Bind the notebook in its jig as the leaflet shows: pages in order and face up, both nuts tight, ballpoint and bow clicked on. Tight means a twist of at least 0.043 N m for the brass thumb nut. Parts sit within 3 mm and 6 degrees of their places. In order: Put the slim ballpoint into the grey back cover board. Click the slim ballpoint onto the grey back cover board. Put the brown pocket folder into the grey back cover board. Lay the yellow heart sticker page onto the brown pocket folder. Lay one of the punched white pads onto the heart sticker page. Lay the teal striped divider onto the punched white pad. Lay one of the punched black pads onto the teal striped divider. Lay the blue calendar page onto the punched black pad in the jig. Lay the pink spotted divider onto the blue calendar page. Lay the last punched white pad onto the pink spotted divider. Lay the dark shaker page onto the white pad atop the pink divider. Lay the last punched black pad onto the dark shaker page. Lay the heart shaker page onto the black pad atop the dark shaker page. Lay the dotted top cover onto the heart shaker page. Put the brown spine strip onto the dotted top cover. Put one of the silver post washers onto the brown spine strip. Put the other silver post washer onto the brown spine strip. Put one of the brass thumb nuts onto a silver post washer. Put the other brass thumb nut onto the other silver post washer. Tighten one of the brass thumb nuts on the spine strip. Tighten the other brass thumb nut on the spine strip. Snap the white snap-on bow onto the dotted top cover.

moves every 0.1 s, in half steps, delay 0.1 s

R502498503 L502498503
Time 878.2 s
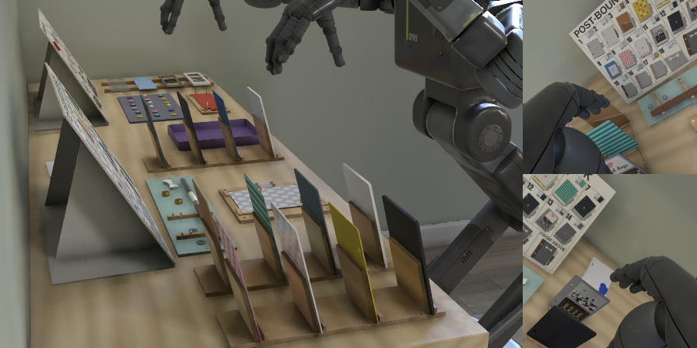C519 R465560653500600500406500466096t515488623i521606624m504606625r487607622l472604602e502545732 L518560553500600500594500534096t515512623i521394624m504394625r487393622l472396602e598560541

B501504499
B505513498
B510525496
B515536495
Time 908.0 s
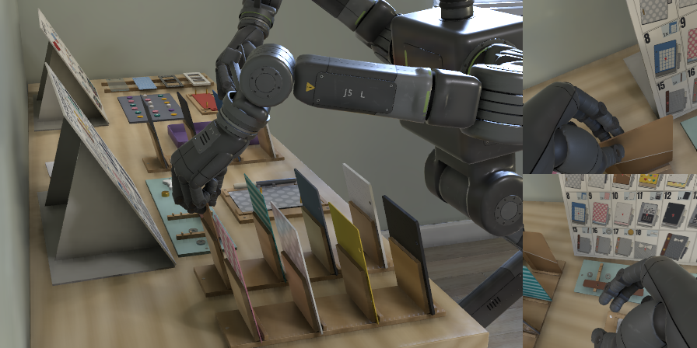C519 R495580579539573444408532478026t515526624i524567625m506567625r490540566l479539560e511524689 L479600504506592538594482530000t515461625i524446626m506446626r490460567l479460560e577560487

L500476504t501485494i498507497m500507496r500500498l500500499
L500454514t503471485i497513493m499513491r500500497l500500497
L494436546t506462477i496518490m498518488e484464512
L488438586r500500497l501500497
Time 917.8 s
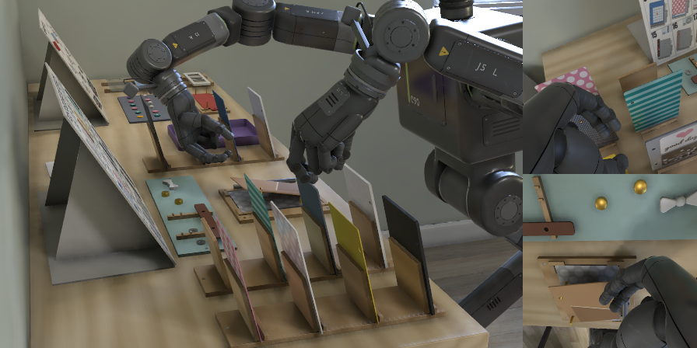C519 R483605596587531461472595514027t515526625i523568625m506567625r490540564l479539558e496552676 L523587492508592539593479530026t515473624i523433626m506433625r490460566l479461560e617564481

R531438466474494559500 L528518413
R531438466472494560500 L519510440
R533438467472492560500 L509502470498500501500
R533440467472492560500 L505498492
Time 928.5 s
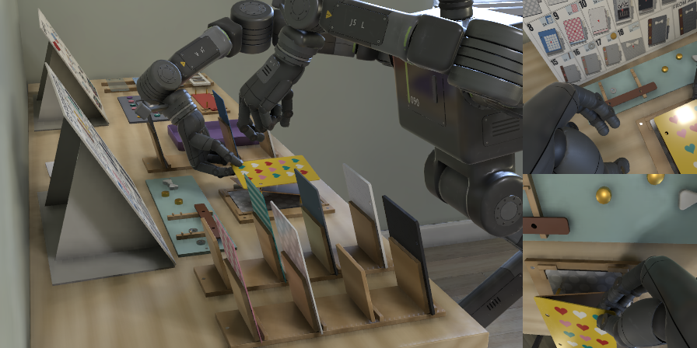C519 R487619598590524464482597517000t515543624i522553625m507552626r490543556l478542551e494562673 L503588558518590541591469529034t515478624i524429625m506429625r490460565l478460559e574547491

R503516501
R503512501
hold
hold
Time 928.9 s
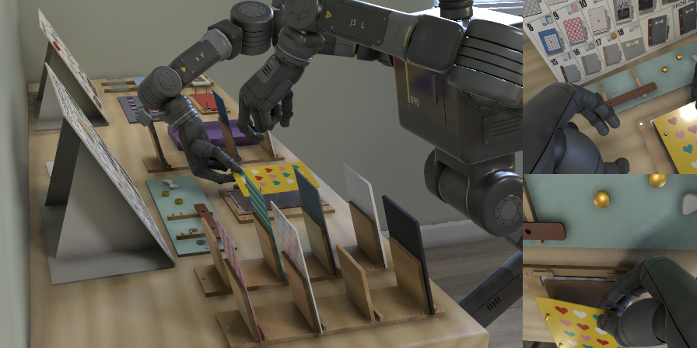C519 R487622598590524464481597517000t515543624i522553625m507552626r490543556l478542551e494563672 L503588558518590541591469529034t515478624i524429625m506429625r490460565l478460559e574547491

hold
R501496502t500520491i499491496m498489494 L514494489t500499500i500501500m501501500
R501494502t500499500i500499500m500499500 L528488470499500503500t501490498i499505499m500505498
Ri500501500m501501500 L547480447499500506500t500498500i500502500m500502500
R503492501t500499500i499502500m501502500 L562476430497500507500t500494499i500503499m500503499
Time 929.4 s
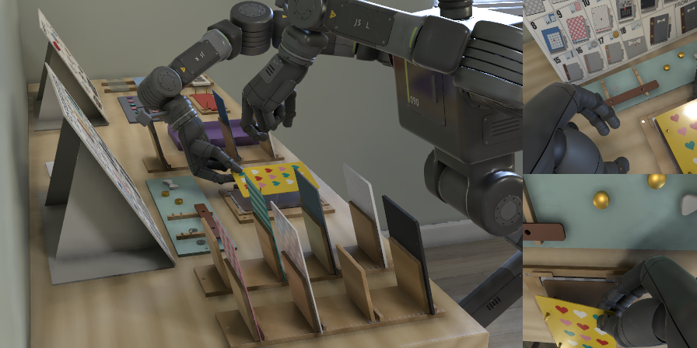C519 R487621598590524464481597517000t515541625i523554625m506553626r490543556l478542551e494563673 L506587554517590541591470529026t516473623i523432625m506432624r490460565l478460559e581549488

Rt500499499i500502499m500502499 L574480415497500507500t501482495i499509498m500509497r500500498l501500498e604526467
R498494501t500498500i500503500m500502500 L578488410498500508500t500499500i500501500m500501500r500500501l500501500e618536470
R485494507t500491499i500508500m500508499r500500503l500499503 L579502409498500508500t501490497i499506499m500505499r500500499l500500499
R471488511t500487500i501513501m500512500r500499503 L578514410496500509500t499511503i501496501m500496502r500500501l500500501
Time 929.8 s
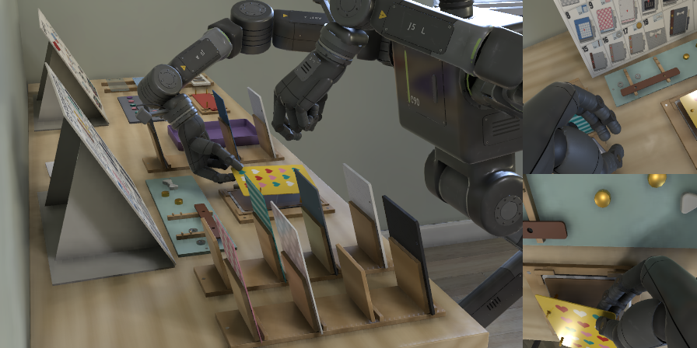C519 R486620598590524464481597517003t516539624i522557625m507556626r490543556l478542551e494563672 L520584538512591540592476529014t516464622i523436624m506436624r490460565l479461558e604556482

R468464513499500503500i501509500r500498507l501498506 L574524415495500508500
R475438506497500507500i501504500r500499504l500499504 L568528424497500507500
R493422493491498523500r500500504l500500503 L555524441498500504500t500504501i500498501m500498501l500500501
R513422480483496537500r500500502l500500502 L538516459
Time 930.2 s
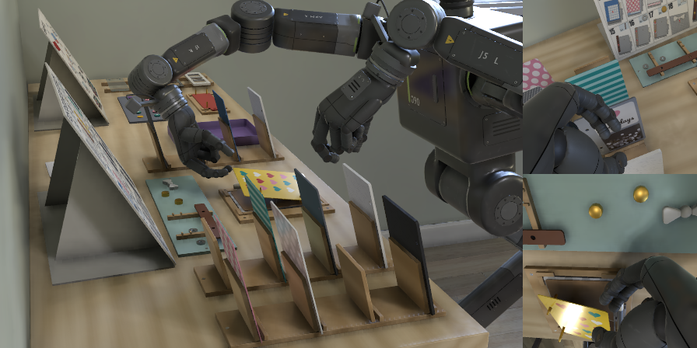C519 R481613599589526463478596516026t515527624i523568625m507567626r490541562l478540557e495558673 L534589521506592538594481530024t515472624i524433625m506433625r490460566l479461559e624567482

R527424468477496550500r500500502e522422553 L519506481498500501500
R531432466475496554500r500500502e524424549
R532436465473496555500l501500501 L501498502
R534440464473496555500r500499501 L501498502
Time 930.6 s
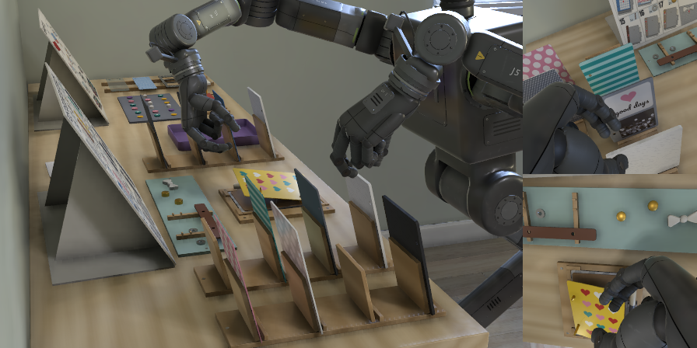C519 R485600592578549461447585502026t515527624i523568625m507568626r490541565l478539558e500544682 L537590517506593538594482530026t515474624i524433626m506433625r490460566l478461560e628569483

R534440464473496555500r500499501
R536438463473494555500
R535438466475494554500
R533442467476496551500e538436511
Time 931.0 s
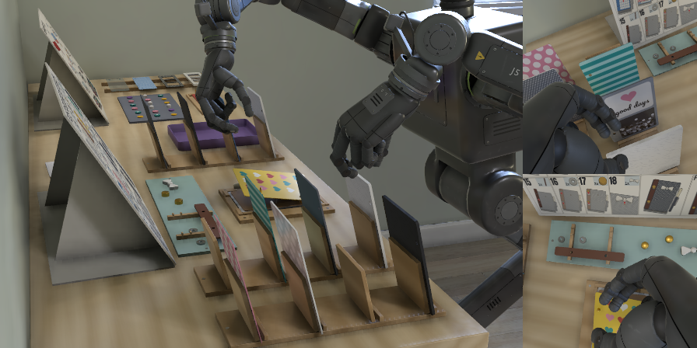C519 R491589585557567453420559486026t515527624i523568625m507568626r490540566l479539559e505533688 L537590517506593538594482530026t515474624i524433626m506433625r490460566l478461560e628569483

R529452472479496545500e536442508
R523466480484498531500
R513480491492498517500
R504492500497500507500
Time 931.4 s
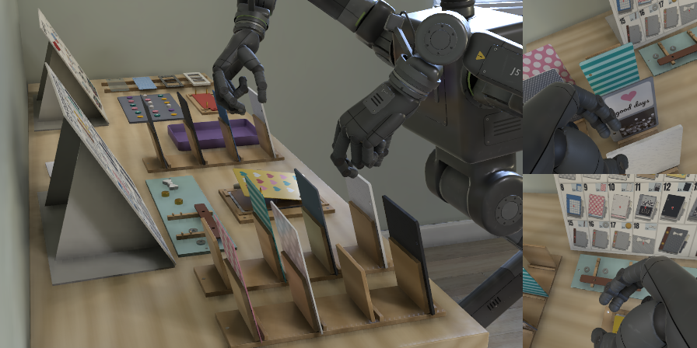C519 R495581579539574445408533479026t515527624i523568625m507568626r490540566l479540559e511525689 L537590517506593538594482530026t515474624i524433626m506433625r490460566l478461560e628569483

hold
hold
hold
L504516510t500494500i500506500m500505500
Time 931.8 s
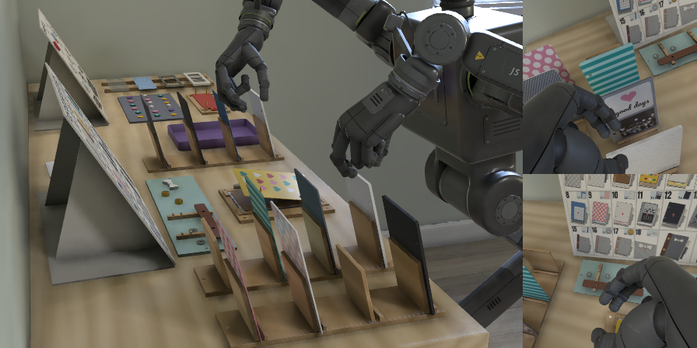C519 R495581579538574445408532478026t515527624i523568625m507568626r490540566l479540559e511525689 L537590517506593537594482530026t515474624i524433626m506433625r490460566l478461560e628569483

L505534518
L505546523t500494500i500506500m500506500
L505542523t500495500i500506500m500506500
L502528515t500496500i500506500m500506500
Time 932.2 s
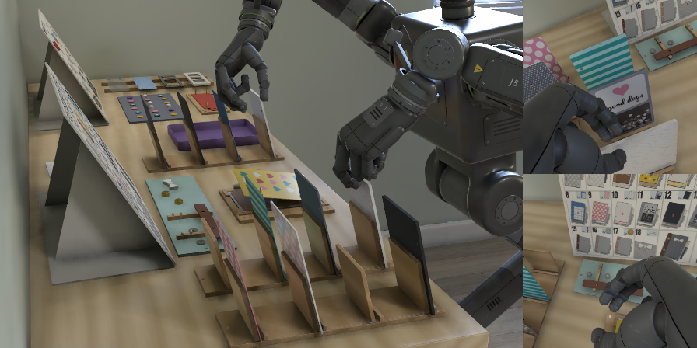C519 R495581579538574445408532478026t515527624i523568625m507568626r490540566l479540559e511525689 L538598520506593537594482530012t515467625i524440626m506440626r490460566l478461560e630570483

Lt500495500i500506500m500506500
Lt500495500i500506500m500506500
Lt500495500i500506500m500506500
L502498503t500498499i500502499m500501499
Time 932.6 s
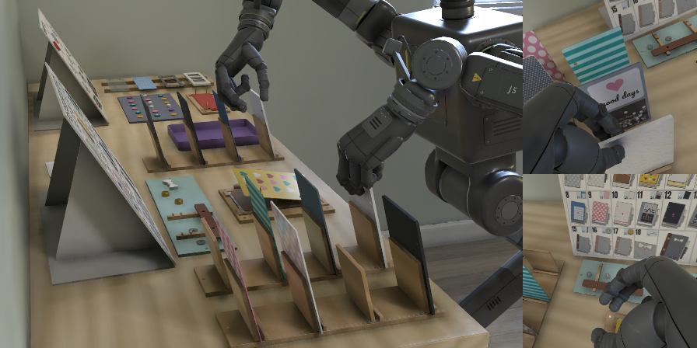C519 R495581579538574445408532478026t515527624i523568625m507568626r490540566l479540559e511525689 L538600521506593537594482530001t515463625i524446626m506446626r490460566l478461560e630570483

L502494503t501484493i498508496m499507495r500500499l500500499
L502476506t504469485i496514493m499513492r500500497l501500497
L498454515t506460477i495517490m499517490
L493438549r500500497l501499497
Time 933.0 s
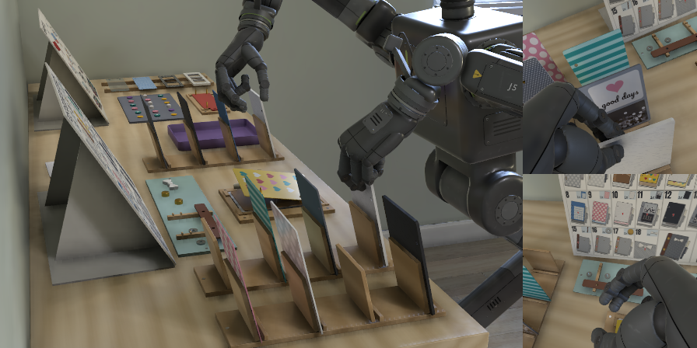C519 R495581579538574445408532478026t515527624i523568625m507568626r490540566l479540559e511525689 L538596522505593538594482530000t515461624i524448626m507447625r491460563l479461557e629569483

L484438586t506462478i494519490m498518490r500500497l501500498
L472458615t506463479l500500498e405444492
L458480627501502497500r499500497l500500498e382432497
L434496616501500494500e363430509
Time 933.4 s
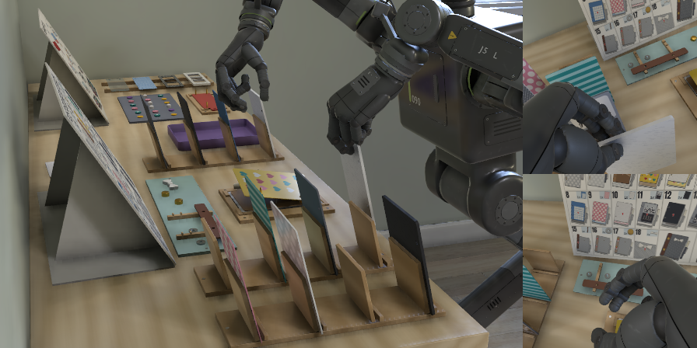C519 R495581579538574445408532478026t515527624i523568625m507568626r490540566l479540559e511524689 L533588541506593537594482530000t515460624i525448625m505447625r490460560l479460555e611560481

L408498597504500491500m499518489r500499497l500499498e350436522
L388500569506500487500e356448535
L383498546505500485500
L402500529504500488500r499499499l500499498
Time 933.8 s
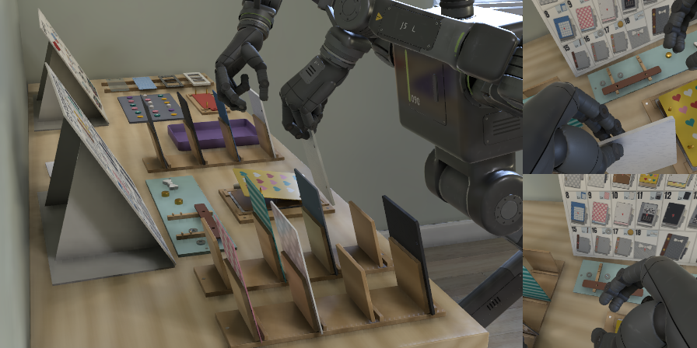C519 R495581579538574445408532478026t515527624i523568625m507568626r490540566l479540559e511524688 L513588556514591539592473529000t515460624i525448625m507447625r490459557l479459553e583549487

L431498518504500491500
L465496508
Lt506462479i493520490r500499499
hold
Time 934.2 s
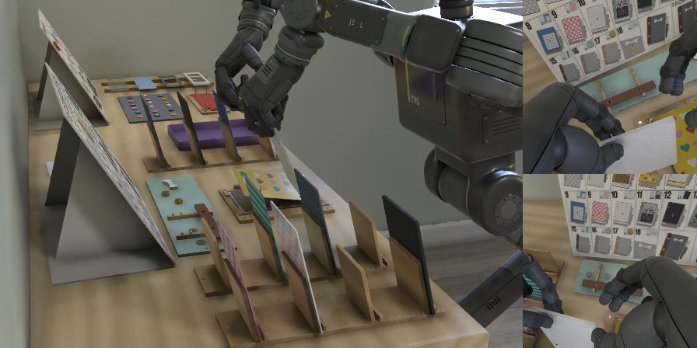C519 R495581579538574445408532478026t515527624i523568625m507568626r490540566l479540559e511524689 L503588559519589541590468529000t515460624i525448625m507447625r490458556l478458551e574547491

L503498501
L501498502
R505504497t500504500i500496500m499494499
R513514487503502501500
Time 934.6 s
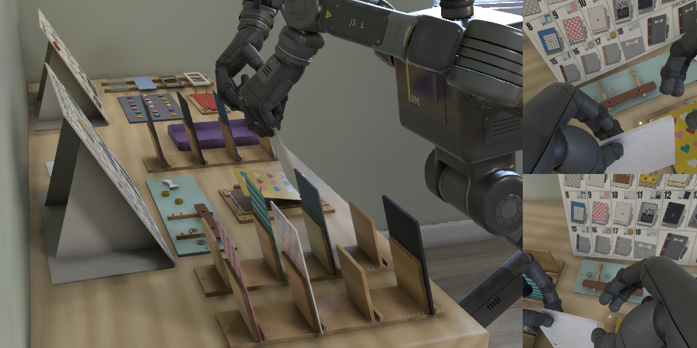C519 R495581579538574445408532478024t516527624i523567625m507566625r490540566l479540559e511524688 L503588559518589541590468529000t515460624i524448626m507447625r490458556l478458551e574548491

R522524479503504501500t499504500i500495500m500495500
R525526477503504501500t499503500i500495500m500496500
R521522482503504501500t500503500i500495500m500496500
Rt500504500i500495500m500495500
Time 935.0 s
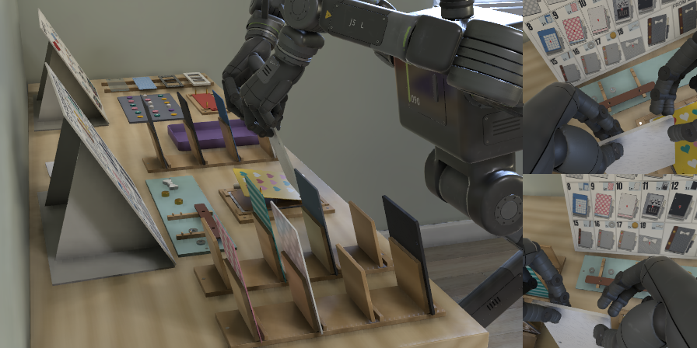C519 R499586574537575445407532481013t515532624i524560625m506559625r490540566l479540559e511522682 L503588558518589541590469529000t515460624i524448626m507447625r490458556l478458551e574548491

Rt500504500i500495500m500495500
Rt500504500i500495500m500495500
Rt500504500i500495500m500495500
Rt500504500i500495500m500500499
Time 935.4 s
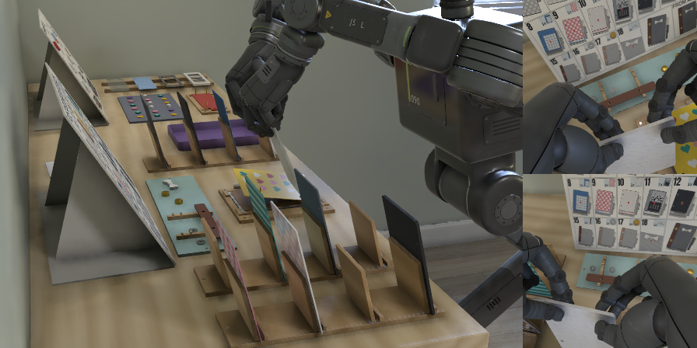C519 R499587574537575445407532482003t515537624i524555626m506554626r490540566l479540559e511522681 L503588558518589541591469529000t515460624i524448626m507447625r490458556l478458551e574548491

Rt500504500i500499500m500501500
Rt501513495i498493497m499492496r500500499 Lt505471486i496516493m498514493
Rt503527487i496485493m499485493r500500497l500500498 Lt502489497i499505498m499505498
Rt505536479i495479489m498480489 Lt500501500i500499500m499500500
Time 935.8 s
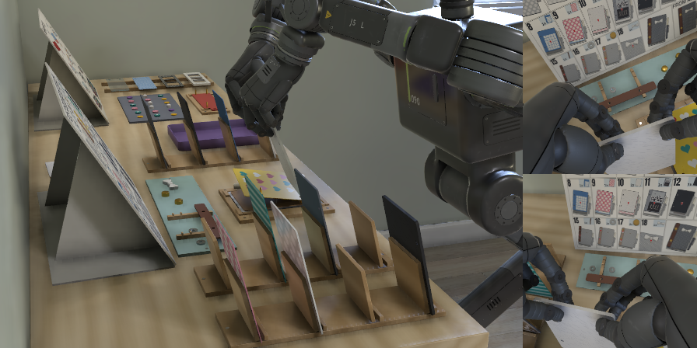C519 R499587574537575445407532482000t515539624i523553626m507553625r490540565l479540559e511522681 L503588558518589541591469529000t515461624i524448626m508447625r490458556l478458551e574548491

Rm497482490r500500497l501500497 Lm498499500
Rt505536480i495480490m496481490r500500497 Lt500501499i500498499m500498499
Rl500500498 Lt500501499i500498499m500498499
Rm497482489r500500497l500500498 Lt500505500i500493500m500494500r500501501l500501501
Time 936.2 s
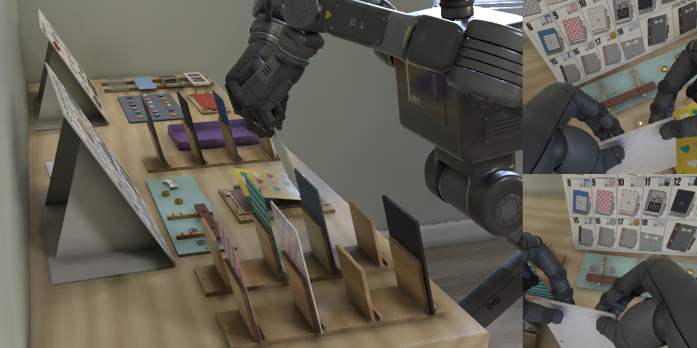C519 R500587574537575445407532482000t515540624i524552625m506552625r491540561l479540555e511522681 L503588558518589541590469529003t515464624i524446625m507445625r490458556l478458551e574548491

Lt500511500i500488500m500489500r500503503
Rt505536479r500500497l500501498 Lt500516500i500485500m500486500r500501506l501502505
Lt500510500r500501505l501501504
hold
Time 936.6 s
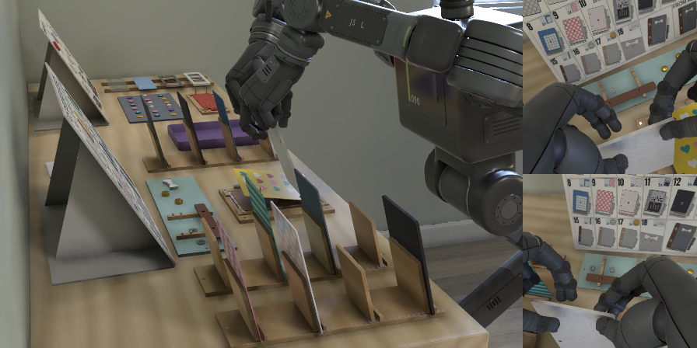C519 R500587574537575445407532482000t515539624i525552625m508552625r491540558l479540553e511522681 L503588558518589541590469529032t515478624i524430625m507431625r490460561l479461555e574548491

Ri494482491m497481488r499501499l500501498 Lr500500502l500500502
R500500504501500497500 Lr500500502
R491510515504500488500 Lr500500502l500500502
R481520529507500474500t506536479i494481490r500501499 Lr500500502l500500502
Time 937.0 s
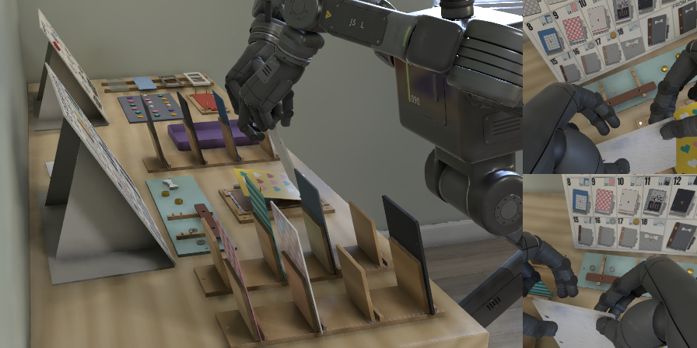C519 R499587575539575446408535482000t515540624i524552625m506552625r490541557l478541551e510523682 L503588558518589541590469529034t515478624i524429625m507429625r490460564l478461557e574548491

R469530541510500460500 Lr500500502
R464534547511498450500 Lt500499500l500500501
R464538547513498442500r500502499 Ll501500501
R467540545514498436500
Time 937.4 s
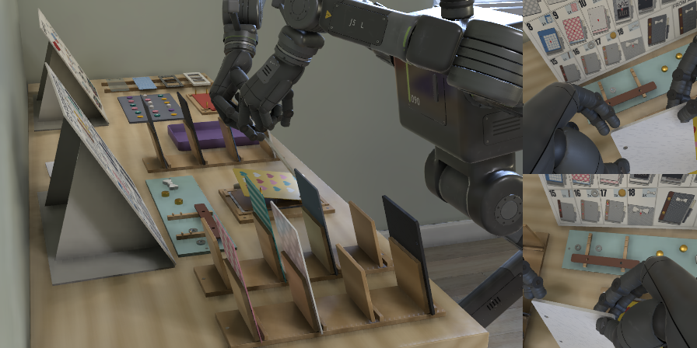C519 R493594583560563452423562486000t515539624i525552625m506552625r490542556l478541551e503537687 L503588559518589541590469529034t515478624i524429625m507429625r490460566l478461559e574548491

R469542544517500437500e470570486
R471544544520500438500e476558473
R477550546525502439500e477558465
R482554550529504441500e478558457
